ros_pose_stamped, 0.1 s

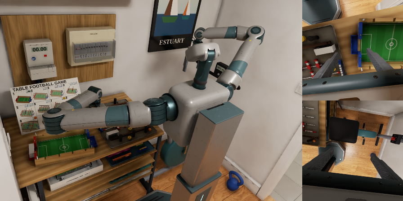R 461 -387 1251, 0 0 -100, 0 -100 0, 128. L 466 360 948, -1 1 -100, 5 100 1, 95. Base. Camera -569 806 1903, 65 -54 -53, -57 -81 14
right_pose: {position: {x: 0.4612, y: -0.3868, z: 1.2508}, orientation: {x: -1.000, y: 0.000, z: 0.001, w: 0.000}}
right_gripper: {position: 0.1280}
left_pose: {position: {x: 0.4659, y: 0.3604, z: 0.9482}, orientation: {x: -0.025, y: -1.000, z: -0.003, w: 0.006}}
left_gripper: {position: 0.0955}
base: {forward: 0.0000, left: 0.0000, turn_left: 0.000}

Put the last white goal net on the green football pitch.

right_pose: {position: {x: 0.4614, y: -0.3870, z: 1.2506}, orientation: {x: -1.000, y: 0.000, z: 0.001, w: 0.001}}
left_pose: {position: {x: 0.4537, y: 0.2824, z: 0.9328}, orientation: {x: -0.011, y: -1.000, z: 0.000, w: 0.004}}
base: {forward: 0.0000, left: 0.0001, turn_left: 0.000}
